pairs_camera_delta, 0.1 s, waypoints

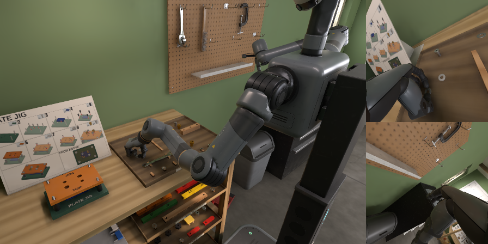R 480 -333 1409, 29 72 64, 28 -70 66, 96, tips 17 -13 122, 29 106 123, 6 107 125, -18 107 121. L -223 168 1090, -1 87 48, 95 16 -27, 5, tips 17 -30 107, 25 -59 109, 6 -44 69, -13 -40 61. Base. Camera 687, 1 -87 -49

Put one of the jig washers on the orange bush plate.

R: position x=-1 y=+0 z=+0 rotation rx=+0.0 ry=+0.1 rz=-0.1 thumb thumb_x=+0 thumb_y=+0 thumb_z=+0 index index_x=+0 index_y=+0 index_z=+0 middle middle_x=+0 middle_y=+0 middle_z=+0 ring ring_x=+0 ring_y=+0 ring_z=+0 | L: position x=+0 y=-2 z=-1 rotation rx=+0.1 ry=+0.0 rz=+0.1 grip=-5 thumb thumb_x=+0 thumb_y=-3 thumb_z=-1 index index_x=+0 index_y=+4 index_z=-1 middle middle_x=+0 middle_y=+0 middle_z=-3 ring ring_x=+0 ring_y=+0 ring_z=-1 | base forward=+0 left=+0 turn_left=+0.0
